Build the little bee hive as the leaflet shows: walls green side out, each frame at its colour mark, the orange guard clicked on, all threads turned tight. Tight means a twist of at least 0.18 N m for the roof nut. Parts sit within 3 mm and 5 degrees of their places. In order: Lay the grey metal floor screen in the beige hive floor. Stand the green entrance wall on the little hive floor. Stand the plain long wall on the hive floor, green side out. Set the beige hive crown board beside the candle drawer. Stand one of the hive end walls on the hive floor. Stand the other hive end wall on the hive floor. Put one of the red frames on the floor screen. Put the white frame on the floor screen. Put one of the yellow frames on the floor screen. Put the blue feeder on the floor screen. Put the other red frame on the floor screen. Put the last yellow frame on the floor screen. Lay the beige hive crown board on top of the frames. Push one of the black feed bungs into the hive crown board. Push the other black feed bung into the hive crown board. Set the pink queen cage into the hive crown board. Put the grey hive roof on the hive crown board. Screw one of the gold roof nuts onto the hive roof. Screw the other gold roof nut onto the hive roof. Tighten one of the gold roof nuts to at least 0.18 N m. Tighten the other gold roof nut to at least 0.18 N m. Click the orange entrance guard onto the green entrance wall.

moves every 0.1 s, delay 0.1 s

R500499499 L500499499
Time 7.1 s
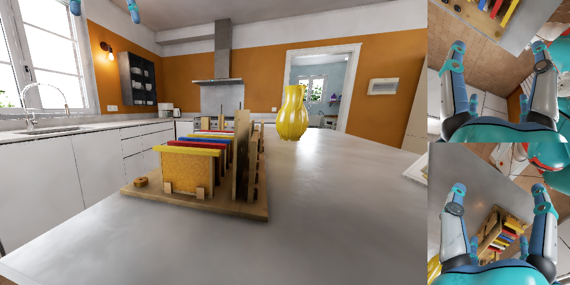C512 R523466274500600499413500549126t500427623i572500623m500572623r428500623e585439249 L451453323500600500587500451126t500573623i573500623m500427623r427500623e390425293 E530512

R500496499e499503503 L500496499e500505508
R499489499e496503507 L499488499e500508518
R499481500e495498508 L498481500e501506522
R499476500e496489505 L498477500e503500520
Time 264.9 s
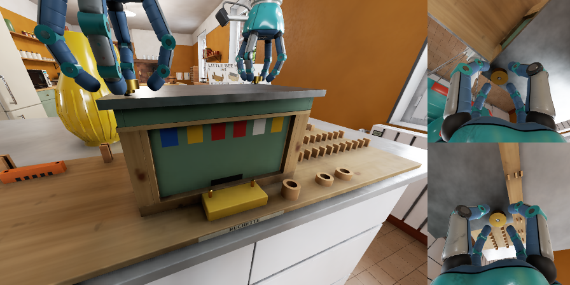C523 R525501348498600500556501583046t500470623i530500623m500530623r470500623e587441309 L475500294500600500461500592046t500530623i530500623m500470623r470500623e417424258 E483524

R500499499500446499500e500505502 L500499499500448500500
R500499499500446500500 L501499498500448500500
R500499499500446500500 L501498498500448500500
R501499499501453499500 L501499499500455501500
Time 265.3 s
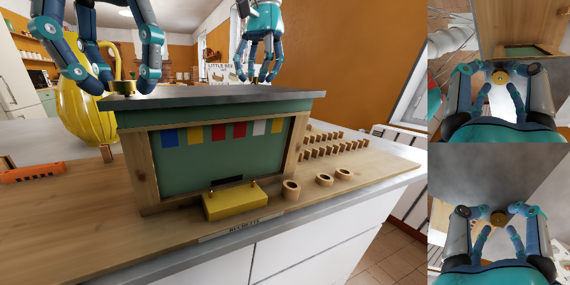C523 R525501348499600499478501598046t500470623i530500623m500530623r470500623e588444311 L475501294501600500408501538046t500530623i530500623m500470623r470500623e421418255 E483524

R501498499501463500500 L501499499500465500500
R500498499500476500500 L500499499500478500500
R500498499500490500500 L500498499500491500500e506496497
L500498499500498500500
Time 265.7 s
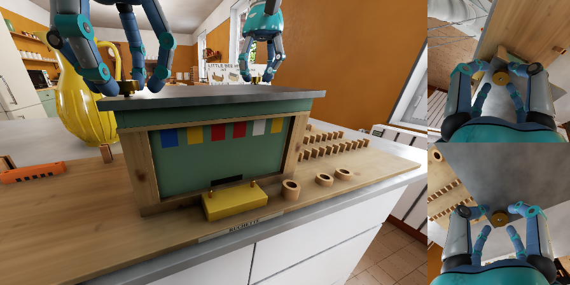C523 R525501348499600498436501577046t500470623i530500623m500530623r470500623e588446311 L475501294501600500400501494046t500530623i530500623m500470623r470500623e426414252 E483524

R501499499500500500500
hold
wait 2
R499498498500500499500 L499498500
Re497495499 L498497500
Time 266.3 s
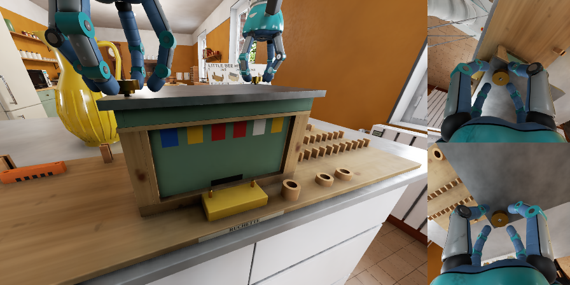C524 R525501348499600498436501576046t500470623i530500623m500530623r470500623e588446311 L475500294501600500400501494046t500530623i530500623m500470623r470500623e427413251 E483524

R499498498501499499500 L498497500
hold
R500499498500500500500
hold
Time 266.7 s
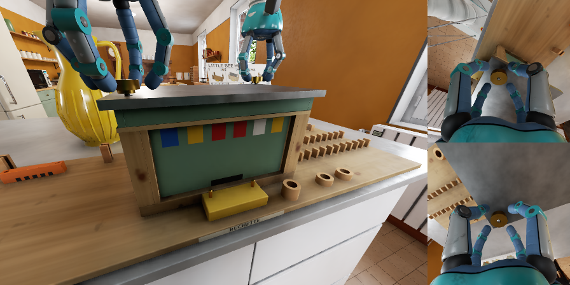C523 R524500347501600499435501576046t500470623i530500623m500530623r470500623e587445311 L475500295501600500400501494046t500530623i530500623m500470623r470500623e426413251 E483524

R500499499
Rt500504500i496500500m500497500r504500500 Lt500496500i497500500m500504500r504500500
Rt500505500i495500500m500496500r505500500 Lt500495500i496500500m500505500r505500500
Rt500505500m500496500r505500500 Lt500495500i496500500m500505500
Rt500505500i495500500m500496500r505500500 Lt500495500i496500500m500505500r505500500
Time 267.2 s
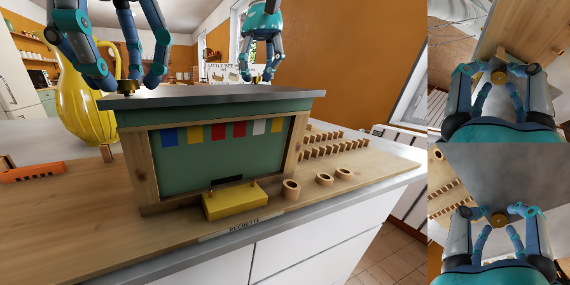C524 R524501347501600499435501576042t500473623i528500623m500528623r473500623e587445311 L475500295501600500400501494041t500527623i528500623m500473623r473500623e426413251 E483524

Rt500505500i495500500m500496500r505500500 Lt500495500i496500500m500505500r505500500
Rt500505500i495500500m500496500r505500500 Lt500495500i496500500m500505500r505500500
Rt500505500i495500500m500496500r505500500 Lt500495500i496500500m500505500r505500500
Rt500505500i495500500m500496500r505500500 Lt500495500i496500500m500505500r505500500
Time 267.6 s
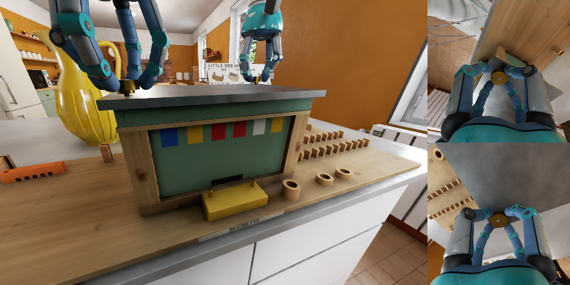C524 R524501347501600499435501576031t500479623i522500623m500524623r478500623e587445311 L475500295501600500400501494029t500521623i524500623m500478623r478500623e426413251 E483524

Rt500501500i495500500m500496500r506500500 Lt500500499i496500501m500501500r500500499
Ri500500499m500496500r500500499 Lt500501499i496500500m500500499r500500499
Rt500504498i496500498m500497499r505500498 Li495500500
Rt500508496i491500495m500492496r510500495 L500499499t500498500i498500499m500504499r503500499
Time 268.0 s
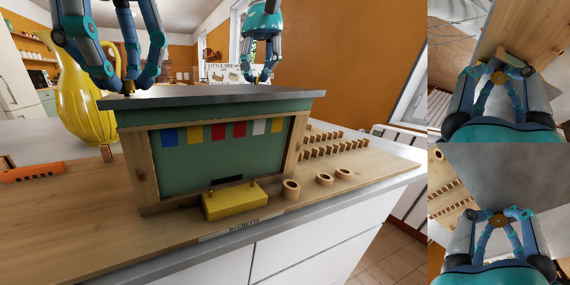C523 R524501347501600499435501576027t500481624i520500624m500521623r480500624e587445311 L475500295501600500400501494028t500521623i520500624m500479624r478500623e426413251 E483524

Rt500512495i485500494m500488494r515500493 Lt500494498i493500497m500509497r509500497
Rm500488494r515500493 Li492500496m500510497
R500498499500502500500 L500499499500501500500t500494498i491500496m500511496r510500497
R500498499500511500500m500488495 L500499499500510500500t500494498i491500496r510500497
R500498499500523500500 L500498499500522500500r510500496
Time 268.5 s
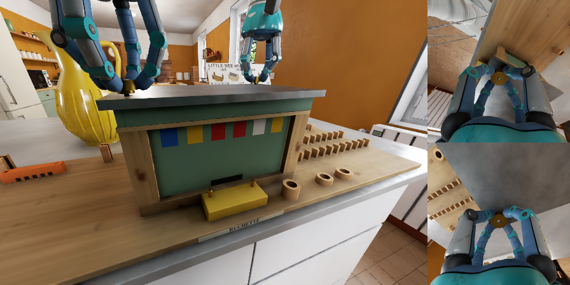C523 R524501347501600499436502577024t500482623i519500623m500520623r481500623e587445311 L475500295501600500400501494026t500519623i518500623m500480623r479500623e426413251 E483524

R500498499500537500500 L499498499500536500500t500493497i491500496
R500498499500548501500 L500498499500547500500m500511495r511500495
R500498499500553501500 L500499499500552500500
R500498499500554500500e499491497 L500498499500553500500i490500496m500512495
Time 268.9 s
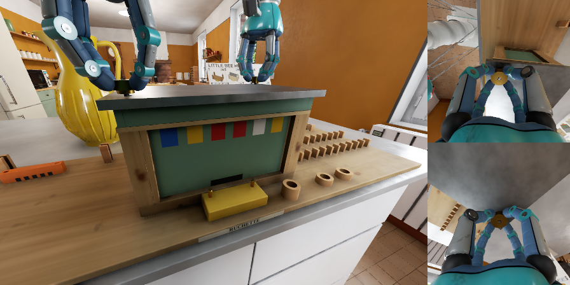C524 R524501347500600498481502598024t500482623i519500623m500520623r481500623e587444311 L475500295500600500410500543025t500519623i518500623m500480623r479500623e422417254 E483524

R500498499500554500500 L500498499500552500500r511500495
R501498499500554501500 L500498499500552500500r512500495
R501498499500554501500 L500498499500552499500t500492497
R501498499499554501500 L500498499500552499500i490500495m500512494
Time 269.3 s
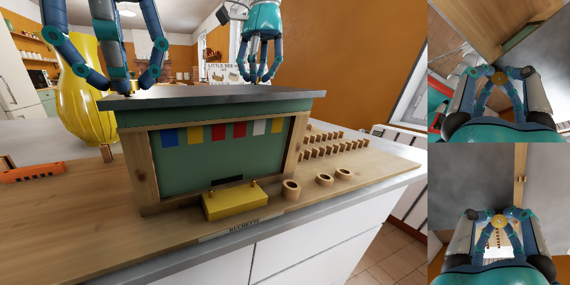C524 R524501347499600499558501582024t500482623i519500623m500520623r481500623e587441310 L475500295500600499466500594025t500519623i518500623m500481623r479500623e417424258 E483524

R501498499499555500500e498491497 L500498499501553500500t500492496m500513494e493511505
R501498499500555500500 L500498499501553500500r513500494
R501498499500554500500 L500498498500552500500t500491496i489500495m500514494r514500494
R501498499500554501500 L500498498500552500500
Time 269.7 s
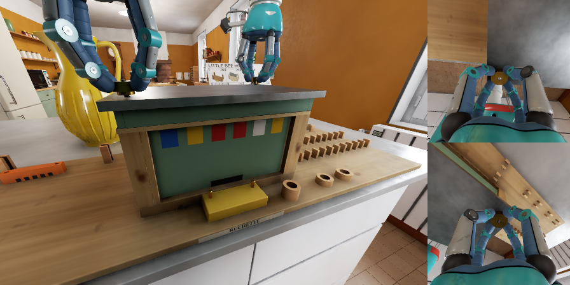C524 R524501347498600500599502514024t500482623i519500623m500520623r482500623e587438308 L475500295500600500543500590025t500519623i518500623m500481623r479500623e413430260 E483524

R501498498500554500500e496490496 L500498498500553500500
R501498498500554500500 L499498498500553500500
R501498498499554500500 L499498498500552500500r515500493e496510503
R501498498499554501500 L499498498500552500500
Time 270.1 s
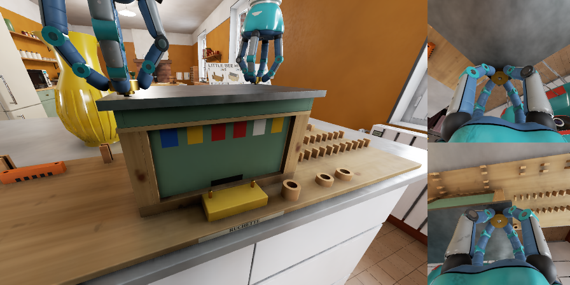C524 R524501347499600502579502439024t500482623i519500623m500520623r481500623e585434307 L475500295500600501594500534025t500520623i518500623m500482623r479500623e410436262 E483524

R500498498500553500500e494490496 L499498498500552500500
R500498498500553500500 L499498498500553501500t500489495i489501495m500511494r514501494
R500498497499554500500 L499498497500553501500
R500498497499554500500e491490496 L499498498500552500500
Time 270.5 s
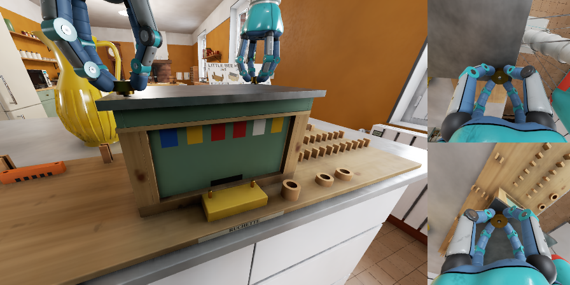C524 R524501347500600502511502401024t500482623i519500623m500520623r481500623e583430305 L475500295500600501591500458025t500521624i518500623m500482623r480500623e409441264 E483524

R500498498500554500500 L498498498500552500500i488501495r513501494
R499498497500554500500 L498498498500552500500i489501495r513501494e498507502
R499498498499554501500 L498498498500552501500i488501495r512501495
R499498498499553501500 L498498498500552501500i487502495m501512495r512502495
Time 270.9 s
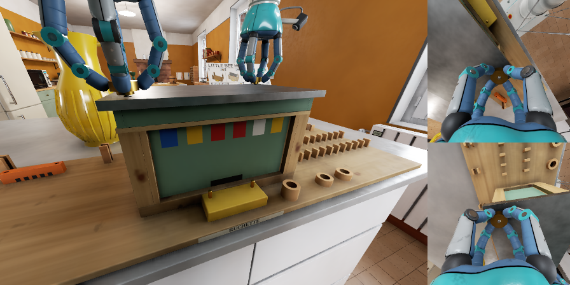C524 R524501347502600502435502424024t500482623i519500623m500520623r481500623e579426304 L475500295501600501534500406025t500520623i519500623m500482623r481500623e408445265 E483524

R499498497500554500500 L497498498500553500500i487502494m501512495r512502495
R499498498500552500500i487499494r514499494 L497498499500551500500i487502494m501513495r512502495
R499498498499542500500e490492495 L497498499500541501500i487502494m501513494r511502495
R499498498500531500500 L498498499500530501500i487502494m501514494r511502495
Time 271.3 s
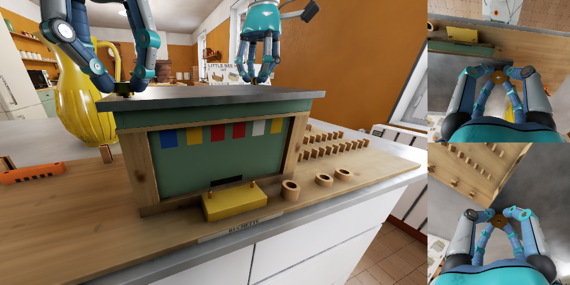C524 R525501347502600500400502492024t500482623i519500623m500520623r481500623e576423302 L475500295501600500459501409025t500519623i520500624m500481623r481500623e407450267 E483524

R499498498500517500500i487499493r514499493 L498498499500516500500i486502494m501514493r511502495
Ri487499493r514499493 Li486502494m502514494r511502495
Ri487499494r514499493 Li486502494m502514493r511502495
Ri487499494r514499493 L497498499500500501500i486502494m502514493r511502495
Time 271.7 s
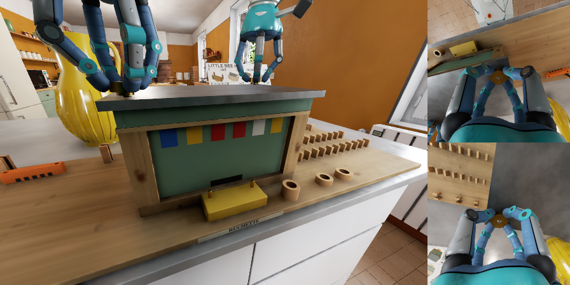C524 R525501347502600499402502522024t500482623i519500623m500520623r481500623e574421301 L475500295501600500435501424025t500519623i520500623m500481623r481500623e407451267 E483524

Ri487499494r514499493 Li486502494m502514494r511502495
Ri487499494r514499494 Li487502494m502514493r511502495
Rt500508497i490499496m500491496r511499496 Lt500493497i490501496m502511496r508501497
Rt500503499i497500499m500497499r504500499 Lt500497499i497500499m501504499r503500499
Rt500499500i501500500m500501500r499500500 Lt500501500i501500500m500499500r499500500
Rt500498500i502500500m500502500r498500500 L498498499t500502500i502500500m500498500r498500500
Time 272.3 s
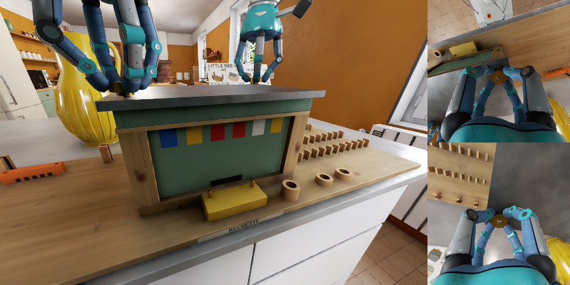C524 R524501347502600499402502521025t500482624i519500623m500520623r481500624e573421301 L475500295501600500435500424025t500519623i520500624m500480624r481500623e407451267 E483524

Rt500497500i503500500m500503500r497500500 Lt500504500i502500500m500497500r496500500
Rt500496500i504500500m500504500r496500500 Lt500505500i503500499m500497499r495500500
Rt500489499i509500500m500509500r491500499 Lt500508500i508500499m500492499r491500500
Rt500491499m500506500r493500499 Li508500499
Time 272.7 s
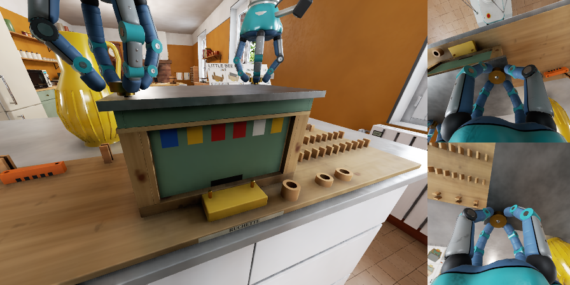C524 R524501347502600499402502521031t500478624i522500623m500523623r477500624e574421301 L475500295500600500435500424032t500523623i524500624m500477624r478500623e407451267 E483524

Rt500494499m500505500 Li505500500
Rt500499500 Lt500502500
R500499499500498500500 L500499499500498500500m500499500
R500499499500489500500 L500499499500489500500i499500500
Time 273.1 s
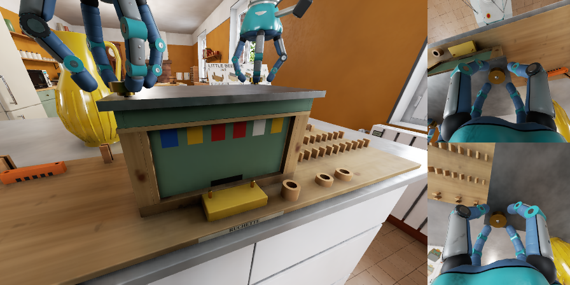C524 R524501347502600499402502521046t500470623i529500623m500529623r471500623e574421301 L475500295500600500435500424045t500529623i530500623m500470623r471500623e407451267 E483524

R500499499500477500500 L501499499500477500500e500493498
R501499499500463500500 L501498499500464500500
R501499499500452500500 L500499499500453500500
R501499499500447500500 L500499499500448500500
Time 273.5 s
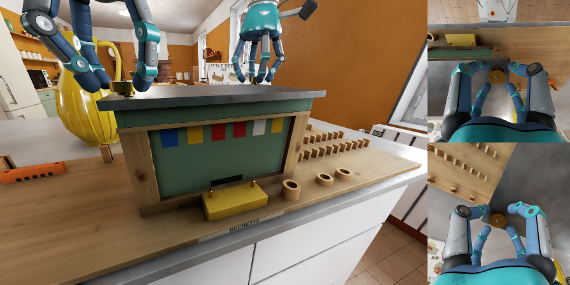C524 R524501347502600499401502488046t500470623i529500623m500530623r470500623e576423302 L475500295500600500463500407046t500529623i530500623m500470623r471500623e408449266 E483524

R500499499500446500500 L501499499500448500500
R500498499501446500500 L501499499500447501500
R501498499501447500500 L500499499500448501500
R501499499501447499500e505507503 L500498498500448500500e501487496
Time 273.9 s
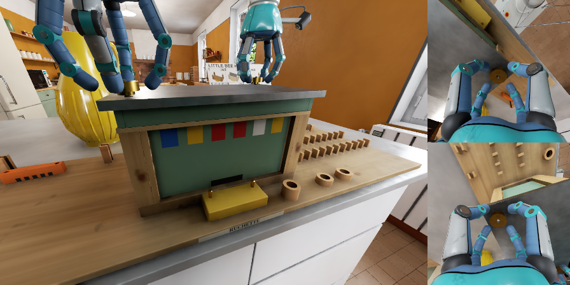C524 R524501347501600500439501421046t500470623i529500623m500530623r470500623e580427304 L475500295500600500539500408046t500529623i530500623m500470623r471500623e408445265 E483524

R500499500501446499500 L500498498501447500500
R500498499500446500500 L500499499501447500500
R501498499500446500500 L501499499500447500500
R501499499501447500500e505507503 L501498499500448500500
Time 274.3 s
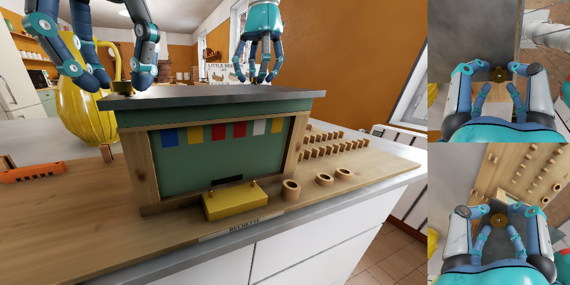C523 R524501347501600501515501401046t500470623i529500623m500530623r470500623e583431306 L474500295500600501593500463046t500529623i530500623m500470623r471500623e409440264 E483524

R500499499501447499500 L501498499500448500500
R500498499501447499500 L501499499500448500500
R500498499500446500500 L500499499500448501500e506486495
R501498499500446500500 L501499499500448501500
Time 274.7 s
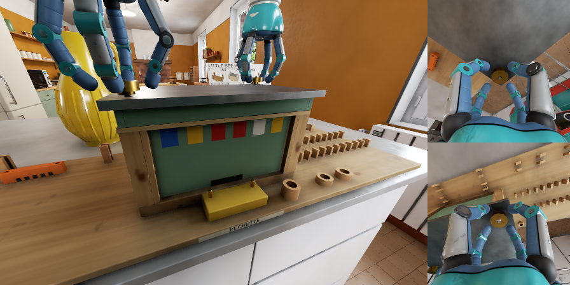C523 R524501347500600502581501442046t500470623i529500623m500530623r470500623e585434307 L475500295500600500592500539046t500529623i530500623m500470623r471500623e410436262 E483524

R501499499501446500500e504506502 L501498499500447500500
R500499499501446499500 L500498498500447500500
R500498499500447499500 L500498499501448500500
R501498499500446499500 L501499499500447500500
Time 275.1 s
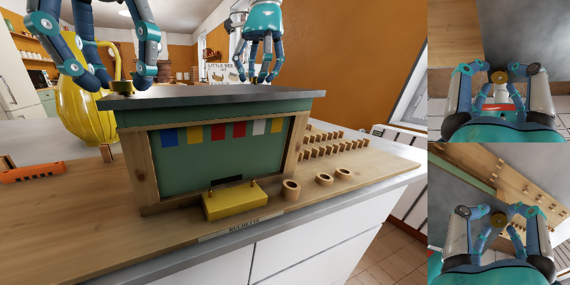C523 R524501347499600502598501518046t500470623i529500623m500530623r470500623e587438308 L474500295500600500538500593046t500529623i530500623m500470623r471500623e413430260 E483524

R501499499500446500500 L501499499500447500500e510485494
R500499499500447500500 L501499499500448501500
R500498499501447500500e500505502 L501499498500448501500
R500499499501446500500 L500499499500448500500
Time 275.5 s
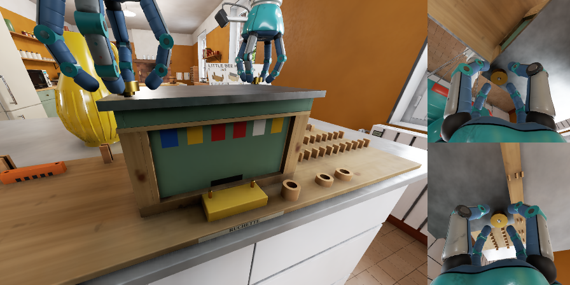C524 R524501347498600500556501583046t500470623i529500623m500530623r470500623e588442310 L475500295500600500461500592046t500529623i530500623m500470623r471500623e417424257 E483524

R500498499501446499500 L500498499500448500500
R500498499500447499500 L501498499500448500500
R501499500500448500500e499504502 L501499499500449500500
R501499499500458500500 L501499499500459500500
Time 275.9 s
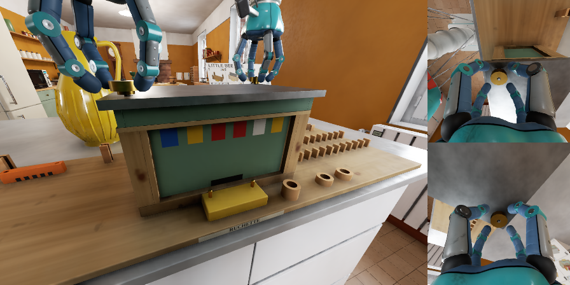C524 R524501347499600499478501598046t500470623i529500623m500530623r470500623e588444311 L475500295500600500407500538046t500529623i530500623m500470623r471500623e421418254 E483524

R500498499501470500500 L500498499500470500500
R500499499500483500500 L500498499500484500500
R500499499
hold
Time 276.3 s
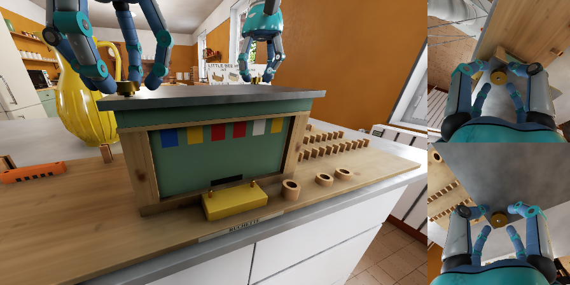C523 R524501347499600498436501577046t500470623i529500623m500530623r470500623e588445311 L474500295500600500400500492046t500529623i530500623m500470623r471500623e425414252 E483524

hold
Rt500504500i496500500m500496500r504500500 Lt500496500i495500500m500504500r503500500
Rt500505500i495500500 Lt500495500r504500500
Rt500505500m500495500r504500500 Lt500495500i495500500m500504500r504500500
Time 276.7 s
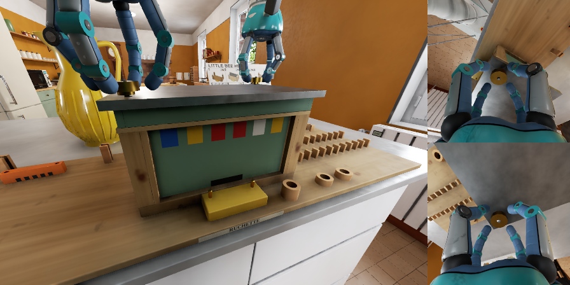C523 R524501347499600498436501577043t500472623i528500623m500528623r472500623e587445311 L475500295500600500400500492043t500528623i528500623m500471623r472500623e425414252 E483524

Rt500505500i495500500m500495500r504500500 Lt500495500i494500500m500504500r504500500
Rt500505500i495500500m500495500r504500500 Lt500495500i495500500m500504500r504500500
Rt500505500i495500500m500495500r504500500 Lt500495500i494500500m500504500r504500500
Rt500505500i495500500m500495500r505500500 Lt500495500i494500500m500505500r504500500
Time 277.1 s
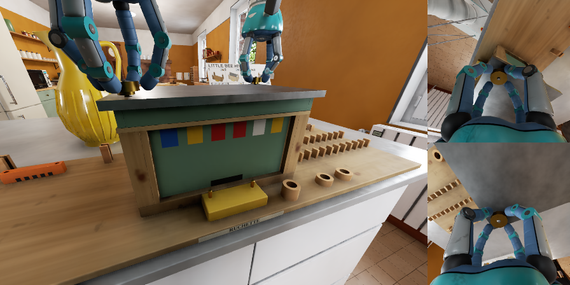C524 R524501347500600498436501577031t500478623i522500623m500523623r476500623e587445311 L475500295500600500400500492032t500521623i522500623m500476623r476500623e425414252 E483524

Rt500505500i495500500m500495500r505500500 Lt500495500i494500500m500505500r504500500
Rt500500499i497500500m500499500r505500500 Lt500500499i499500499m500505500r504500500
Rt500502499i498500499m500498499r501500499 Lt500498499i497500499m500501500r501500500
Rt500506497i493500497m500492497r506500497 Lt500494497i492500496m500506497r506500497
Rt500510496i488500494m500487494r511500495 Lt500490496i487500494m500510495r510500495
